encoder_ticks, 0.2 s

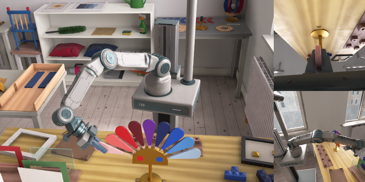R joints 34 63 34 56 10 85 -115, 671 -72 174, -13 68 -72, -98 -19 0, 7. Torso joints 535. Base. Camera 1543 387 1025, -81 -28 -51, -31 95 -4
2433,2763,2434,2684,2160,3015,736,7,535,0,0,2048

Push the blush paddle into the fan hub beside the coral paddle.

2431,2759,2436,2697,2162,3003,738,0,535,0,0,2048
